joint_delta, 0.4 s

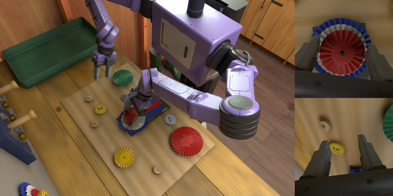R joints 104 63 80 138 49 90 140, 421 -155 112, 38 10 -92, -93 0 -38, 48. L joints 115 37 62 133 -89 -76 -70, 420 71 69, 42 -9 -90, -21 -98 0, 79. Torso joints 713. Base. Camera 637 465 836, -35 -45 -82, -79 61 0

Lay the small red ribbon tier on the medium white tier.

L488499490497477509499494 B500500500
